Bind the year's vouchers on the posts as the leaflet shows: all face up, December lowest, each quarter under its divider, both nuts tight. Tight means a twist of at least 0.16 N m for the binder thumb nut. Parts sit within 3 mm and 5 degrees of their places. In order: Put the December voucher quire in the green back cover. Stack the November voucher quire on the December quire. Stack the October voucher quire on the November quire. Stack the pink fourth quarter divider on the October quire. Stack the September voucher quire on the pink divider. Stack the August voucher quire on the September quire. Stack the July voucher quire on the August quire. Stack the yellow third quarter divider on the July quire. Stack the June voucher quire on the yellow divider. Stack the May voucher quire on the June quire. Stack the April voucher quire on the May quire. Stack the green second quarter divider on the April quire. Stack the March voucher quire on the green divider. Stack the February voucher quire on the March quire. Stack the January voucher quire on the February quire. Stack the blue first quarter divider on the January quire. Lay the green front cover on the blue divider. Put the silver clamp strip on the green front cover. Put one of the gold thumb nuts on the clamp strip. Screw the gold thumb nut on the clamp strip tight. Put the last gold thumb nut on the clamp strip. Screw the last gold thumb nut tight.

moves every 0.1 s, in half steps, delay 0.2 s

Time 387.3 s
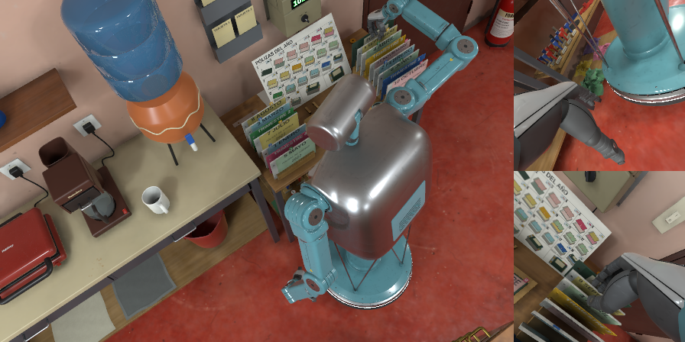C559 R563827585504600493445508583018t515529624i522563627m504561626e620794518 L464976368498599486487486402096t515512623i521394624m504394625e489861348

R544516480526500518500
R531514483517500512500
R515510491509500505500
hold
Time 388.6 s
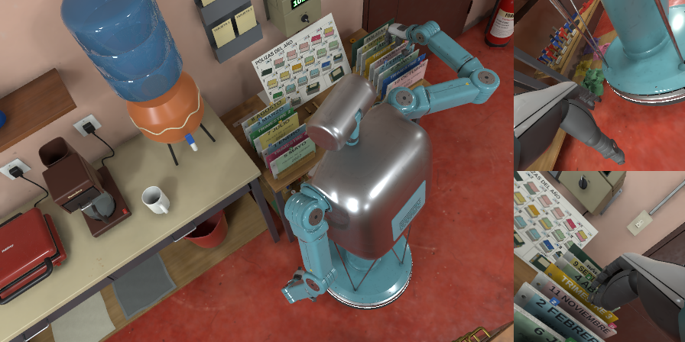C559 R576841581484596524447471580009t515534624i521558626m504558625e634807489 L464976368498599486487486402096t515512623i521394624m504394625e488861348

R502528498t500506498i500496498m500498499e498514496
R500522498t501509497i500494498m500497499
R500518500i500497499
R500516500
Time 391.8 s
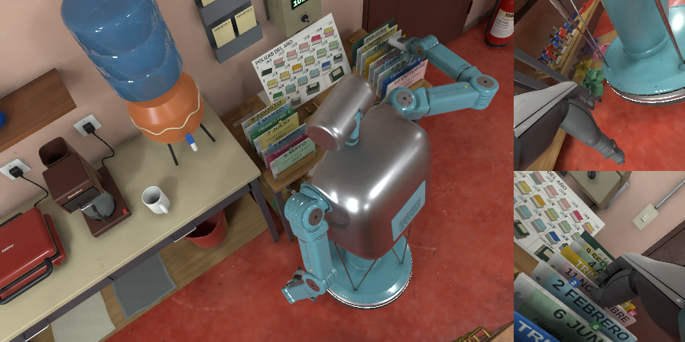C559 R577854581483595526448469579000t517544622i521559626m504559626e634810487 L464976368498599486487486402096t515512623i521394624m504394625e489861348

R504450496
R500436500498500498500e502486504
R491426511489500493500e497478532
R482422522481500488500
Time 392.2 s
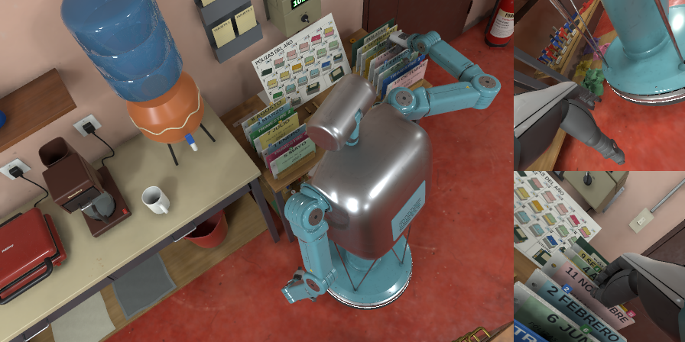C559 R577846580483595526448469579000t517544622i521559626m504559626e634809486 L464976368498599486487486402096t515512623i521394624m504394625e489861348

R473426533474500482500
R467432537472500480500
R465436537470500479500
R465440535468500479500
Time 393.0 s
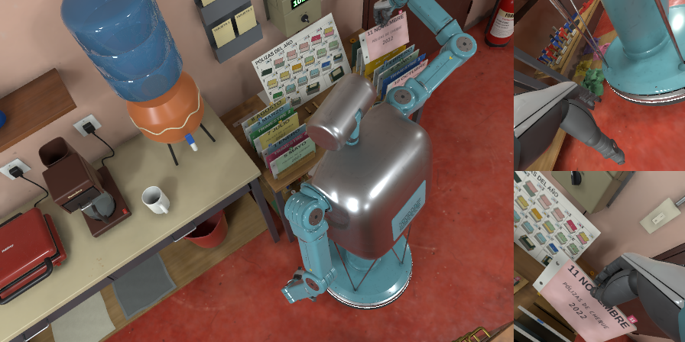C559 R566819590507599488445514582000t518545622i522560626m504558626e619793520 L464976368498599486487486402096t515512623i521394624m504394625e488861348

R434518456470500479500
R428530442470500479500
R426534435470500479500
R426536435470500479500
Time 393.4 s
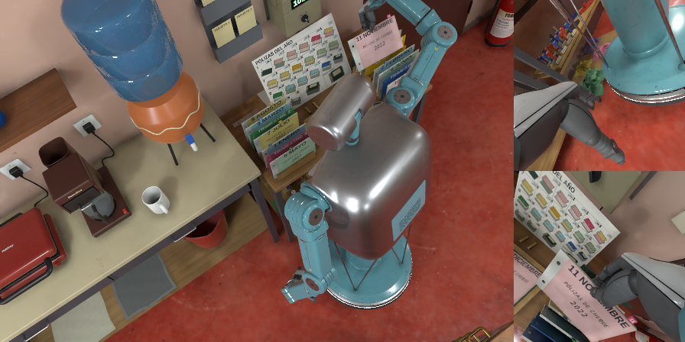C559 R554820582522591466449541576000t518544622i522560626m504558626e605789532 L464976368498599486487486402096t515512623i521394624m504394625e488861348

R426538435470502481500
R426538435468500481500e434498528
R428540436468500481500
R428542438468500483500
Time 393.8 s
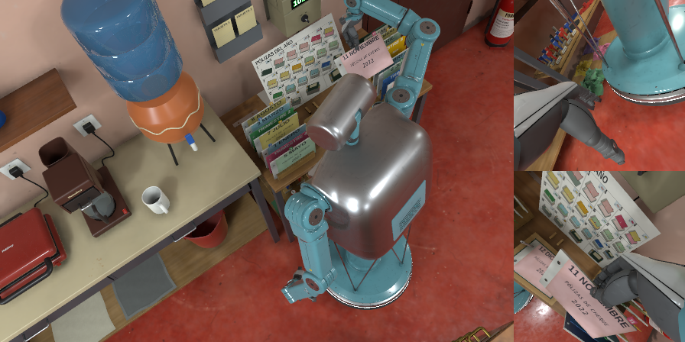C559 R538827567535577447458563565000t518544622i522560626m504558626e593790538 L464976368498599486487486402096t515512623i521394624m504394625e488861348

R432552440466498485500
R435562446467496487500
R439572451465494491500
R446580457465494495500
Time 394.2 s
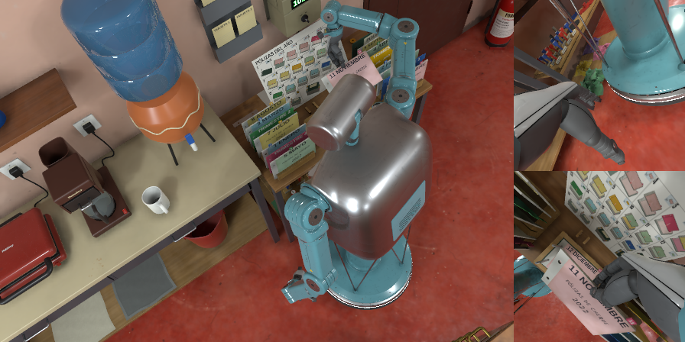C559 R524836554545557431466582546000t518544622i522560626m504558626e577791543 L465976368498599486487486402096t515512623i521394624m504394625e489861348

R459578468472496499500
R470570477480498500500
R485554487490498501500
R496536496496500500500
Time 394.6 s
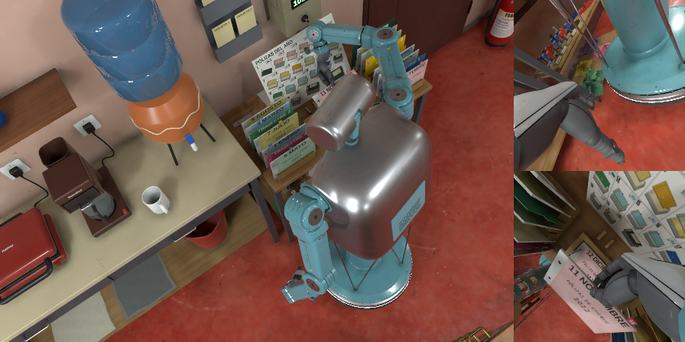C559 R513852545549539422468591525000t518544622i522560626m504558626e562800544 L464976368498599486487486402096t515512623i521394624m504394625e489861348

R500516500
hold
R500500500
hold
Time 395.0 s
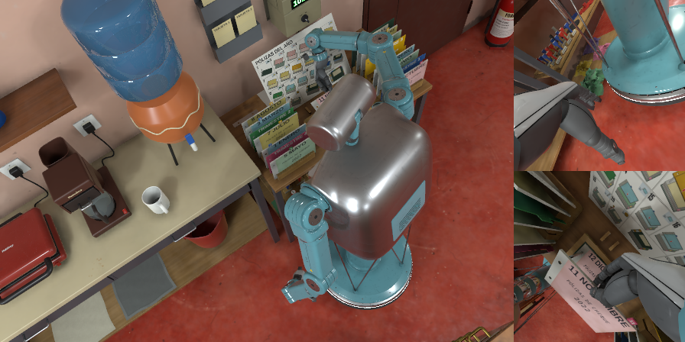C559 R512858544549536421468592522000t518544622i522560626m504558626e559805544 L464976368498599486487486402096t515512623i521394624m504394625e489861348

hold
R498506502495500494500
R498512502489500489500
R496520502485502485500
R496522502482502484500
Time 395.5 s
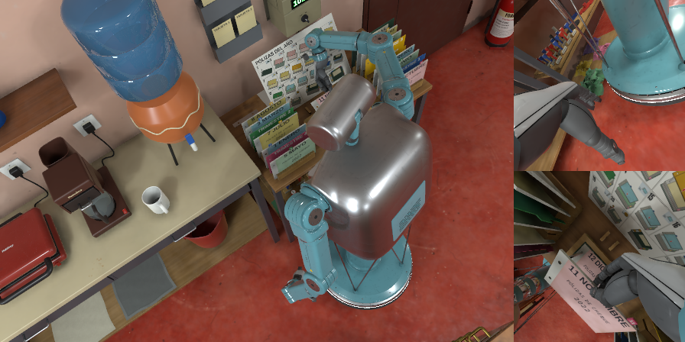C559 R512859544550535421469593521000t518544622i522560626m504558626e557805544 L464976368498599486487486402096t515512623i521394624m504394625e489861348

R498524502485502485500
R498522500491500491500
R500520500495500494500
R500518500
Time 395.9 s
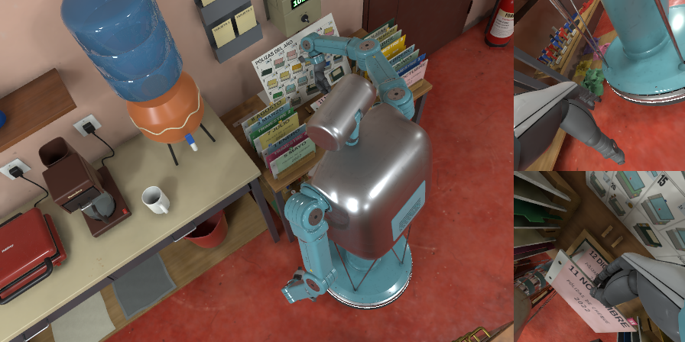C559 R511863544551520417479597510000t518544622i522560626m505558626e547810541 L464976368498599486487486402096t515512623i521394624m504394625e489861348

R500518500
R500518500
R500516500
R500512500
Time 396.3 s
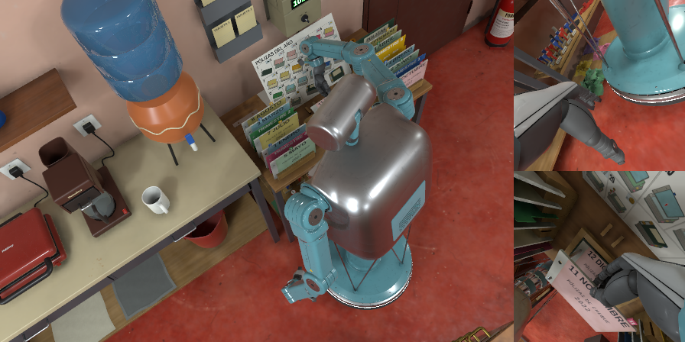C559 R511867544552517416481598508000t518544622i522560626m504558626e543813539 L464976368498599486487486402096t515512623i521394624m504394625e489861348

hold
hold
hold
R500512500
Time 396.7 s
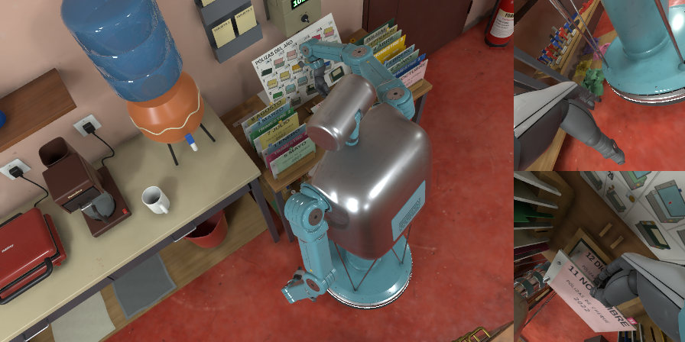C559 R511869544552517416481598508000t518544622i521560626m505558626e542814539 L464976368498599486487486402096t515512623i521394624m504394625e489861348

R500526500502498500500
R500532498
R500532498502500500500
R500532498502500500500
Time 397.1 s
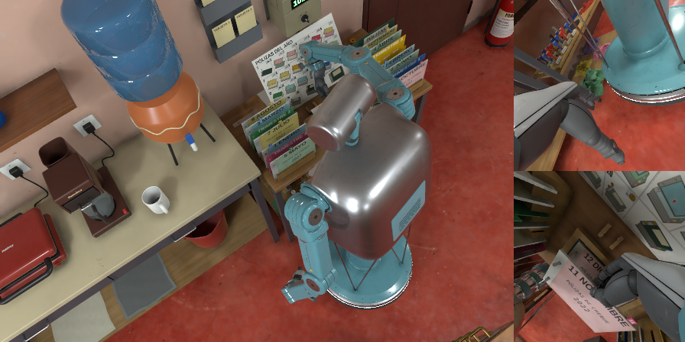C559 R511873545552518417481598509000t518544622i521560626m504558626e540815538 L464976368498599486487486402096t515512623i521394624m504394625e489861348

R500530500
R500518500
hold
R500500500
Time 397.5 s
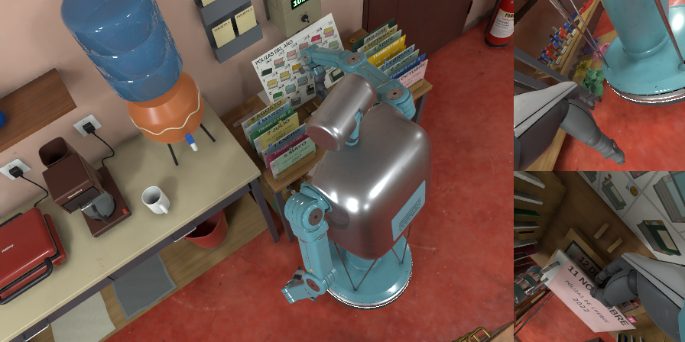C559 R511879544552518417481598510000t518544622i521560626m504558626e536819535 L464976368498599486487486402096t515512623i521394624m504394625e489861348

hold
Rt500494500i500499500m500499500
Ri500500501m500499500
Rt500494499i500499500m500501500
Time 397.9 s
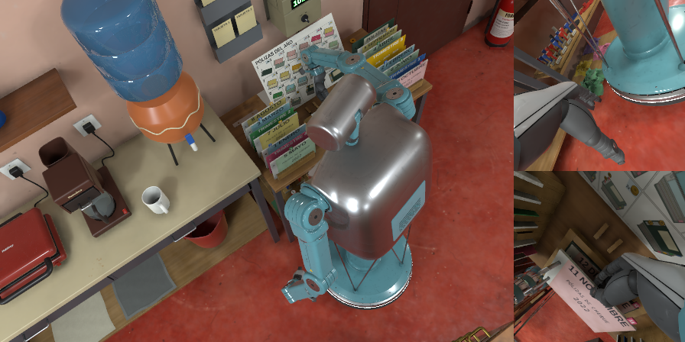C559 R511880544552519417481598510000t518544622i521560626m504558626e536819535 L464976368498599486487486402096t515512623i521394624m504394625e489861348

Rt499493500i500499499m500500499
Rt499497501i500499499m500499500
Rm500499500
Rt500501500i500499500
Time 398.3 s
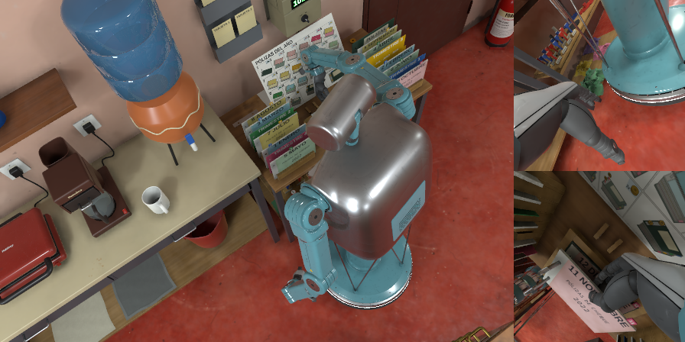C559 R511880544552519417481598510009t517536622i522560626m504559626e536819535 L464976368498599486487486402096t515512623i521394624m504394625e489861348

Rt500501500
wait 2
R496500504504500502500
R493500509506500503500
R491500513509500505500
R490498517511500505500
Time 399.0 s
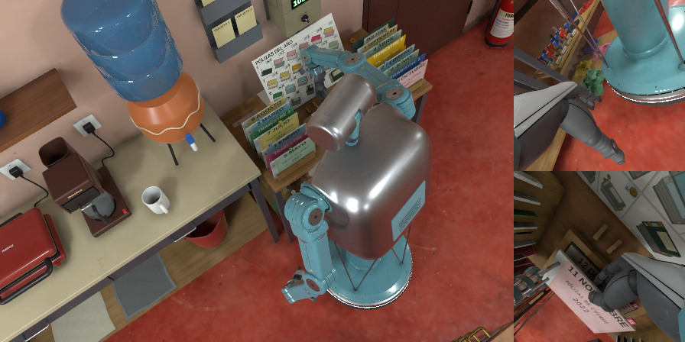C559 R511880545552520417481597512008t517536622i522560626m504558626e536819535 L464976368498599486487486402096t515512623i521394624m504394625e489861348

R490476517515500509500e530468521
R489452515519500512500t500499500e561450535
R495432511524500516500t499498501e586440540
R500420502528502516500t499496501e595438533
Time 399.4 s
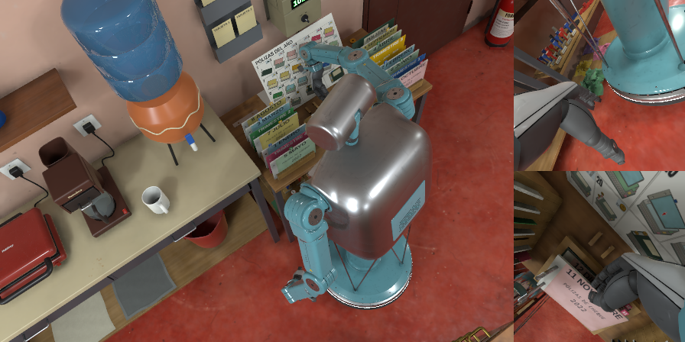C559 R508877548551531420476595521008t517536622i522560626m504558626e538816537 L464976368498599486487486402096t515512623i521394624m504394625e488861348

R504412498532504515500t499495502
R507410493534504515500t499496501
R513418493531502513500t499497501
R520426494532500515500
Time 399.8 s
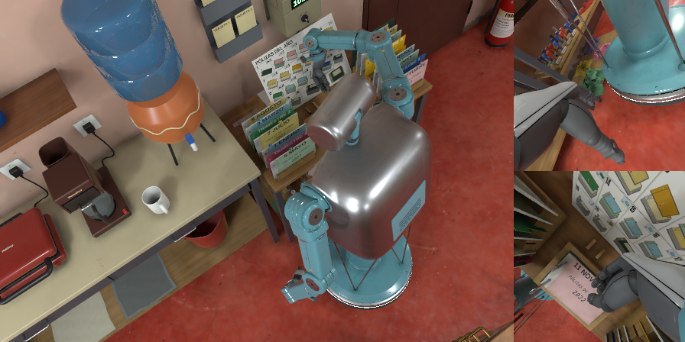C559 R508861549545553428466585541012t516531624i522560626m504558626e557803544 L464976368498599486487486402096t515512623i521394624m504394625e488861348

R528434497530498517500
R540442500530494519500t500499500
R548450502528492520500
R555458503528490520500
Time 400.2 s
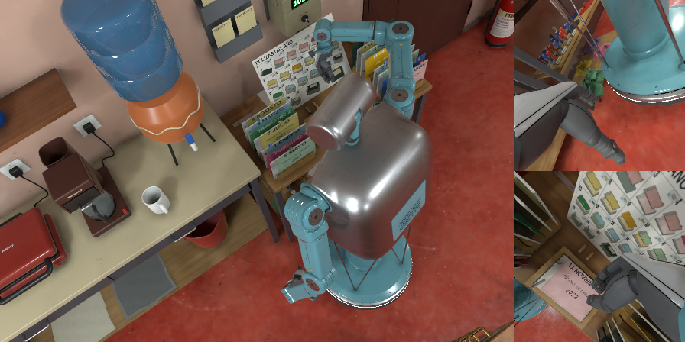C559 R513846549538574444456568559014t515529625i522560626m504558626e574794544 L464976368498599486487486402096t515512623i521394624m504394625e488861348

R559464505526490520500
R563468506526488522500
R567470508526486522500
R567472508524486522500
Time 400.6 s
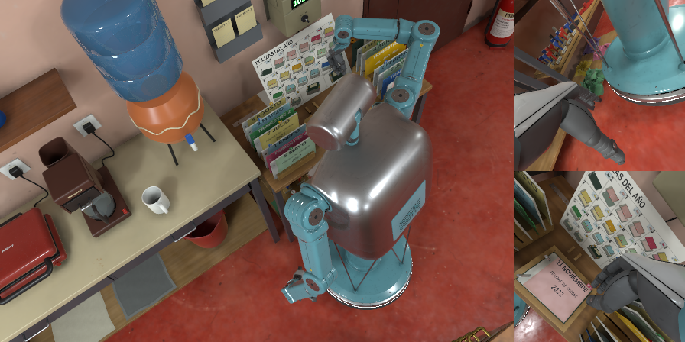C559 R524838551528589464443546568015t515529624i522560626m504558626e593792538 L464976368498599486487486402096t515512623i521394624m504394625e488861348

R557476507522490518500
R545482504517492514500
R526488504509494509500
R512494501
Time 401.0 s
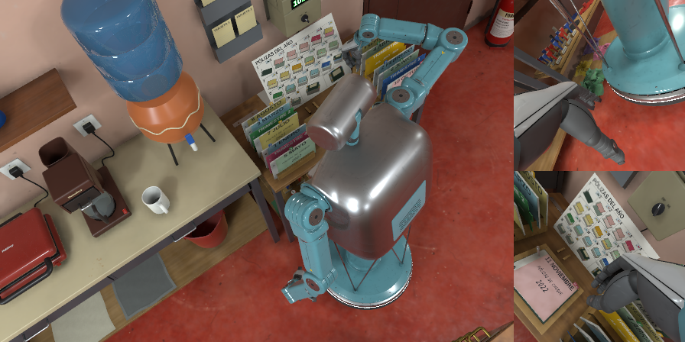C559 R537833553517597483432525569015t515529624i522560626m504558626e613791525 L465976368498599486487486402096t515512623i521394624m504394625e488861348

R502500500500500500500
hold
hold
B502499494
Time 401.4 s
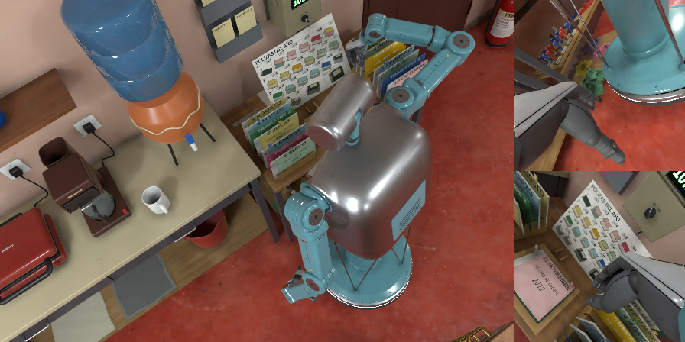C559 R539832553515598486430521568015t515529624i522560626m504558626e618792521 L464976368498599486487486402096t515512623i521394624m504394625e488861348

B506498479
B511497462
B516497450
B517496445
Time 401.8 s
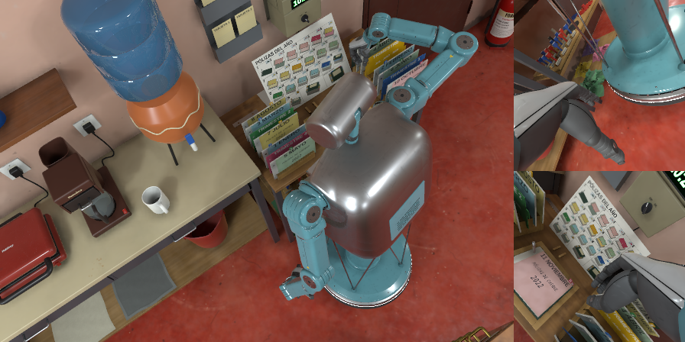C559 R545832554514598485433521571015t515529624i522560626m504558626e620792520 L462976373497599486483486402096t515512623i521394624m504394625e486861351

B516496450
B512497463
B506499481
hold
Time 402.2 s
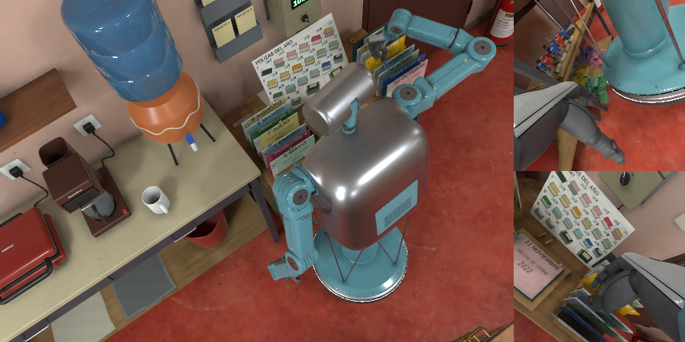C559 R563832558511598483445521581015t515529624i522560626m504558626e632792512 L453976391495599487468486406096t515512623i521394624m504394625e474861366

hold
hold
hold
hold
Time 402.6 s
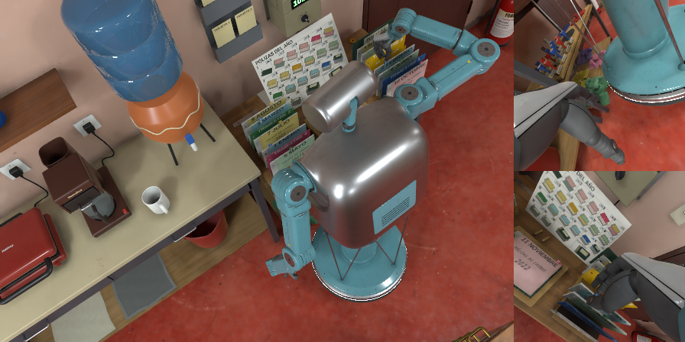C559 R565832558511598483446521582015t515529624i522560626m504558626e634792510 L452976393495599487466486407096t515512623i521394624m504394625e471861369

R520506500507500505500t500502500i500498499
R542512502515500511500t500506500
R564518502523500514500t500506500
R575522503528500518500t500502499i499499499m500499499
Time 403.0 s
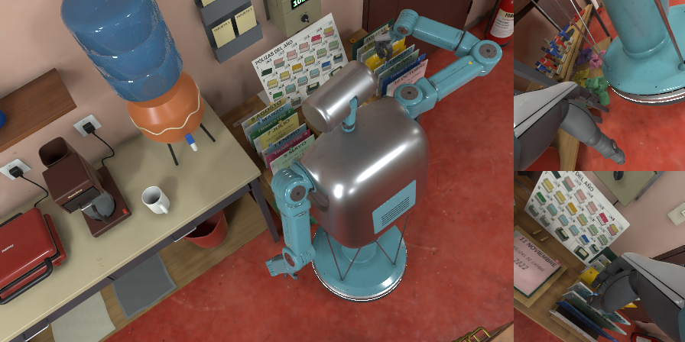C559 R568833558509599486446517582013t515530624i522558626m504558626e636792507 L452976393495599487467486407096t515512623i521394624m504394625e471861369

R579526503528500520500t500505498i499496499m500498499e533520378
R576530501528500520500t500502500i500500501m500501500e521528384
R566538494528500518500m500501500e509532397
R551546487528500518500
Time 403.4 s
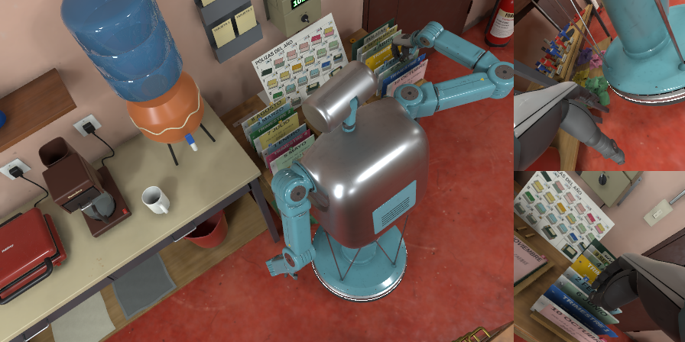C559 R583838559496600505445494583005t515536623i521556625m504557625e644794485 L452976393495599487467486407096t515512623i521394624m504394625e471861369

R533546485524500516500i500501500
R519540486517500510500
R507524491509500505500
hold
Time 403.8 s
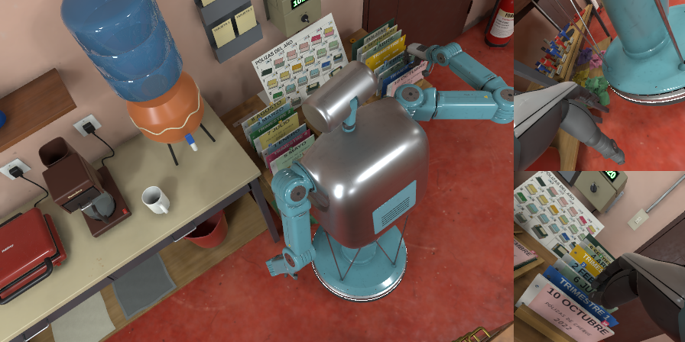C559 R592847558484596524447472580007t515536624i521558626m504558625e645801465 L452976393495599487467486407096t515512623i521394624m504394625e471861369

hold
hold
R498512502
R496526504
R496530504
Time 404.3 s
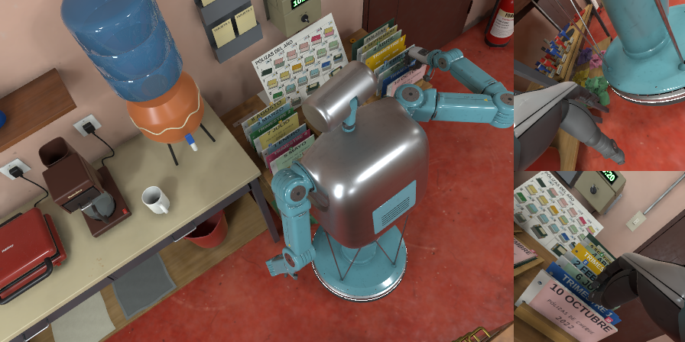C559 R592849557483595526448469580007t515536624i521558626m504558625e644802462 L452976393495599487467486407096t515512623i521394624m504394625e471861369

R498526502e500510502
R500522500e498512502
R500524500
R500522500
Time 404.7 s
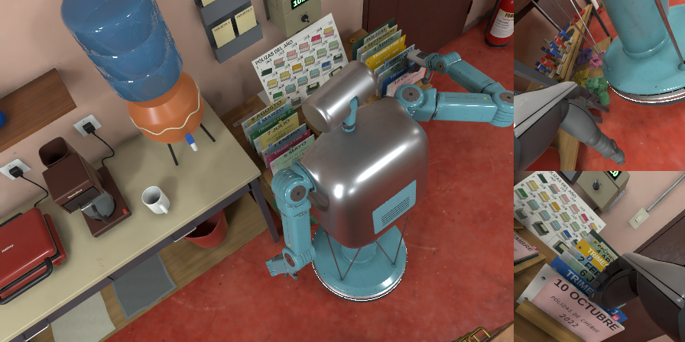C559 R592854558483595526448469580007t515536624i521558626m504558625e644804463 L452976393495599487467486407096t515512623i521394624m504394625e471861369

R500518500e502494504
R500516500e503486510
R500516498e503484510
R502516496
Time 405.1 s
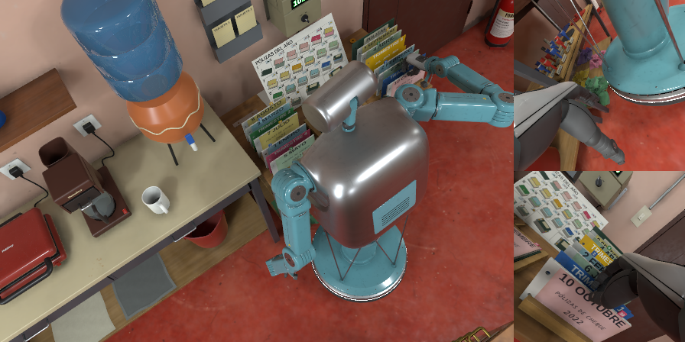C559 R592859558483595526448469580007t515536624i521558626m504558625e644804464 L452976393495599487467486407096t515512623i521394624m504394625e471861369

R504514496
R504508498
hold
hold
